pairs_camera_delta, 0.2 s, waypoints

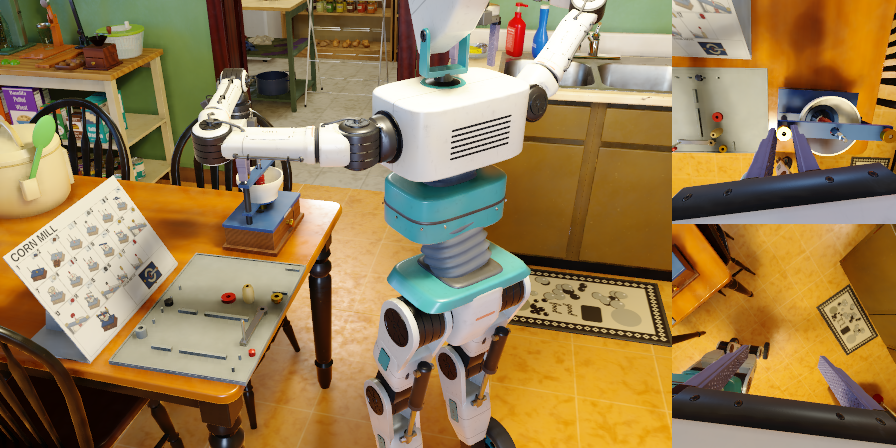R 397 -459 1853, 3 87 49, 86 -27 43, 128. L -249 -137 1743, 3 87 49, 8 -49 87, 27. Base. Camera 1732, -3 -87 -49

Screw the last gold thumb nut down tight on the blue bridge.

R: position x=+0 y=+0 z=+0 | L: position x=+0 y=+5 z=+3 grip=-27 | base forward=+0 left=+0 turn_left=+0.0
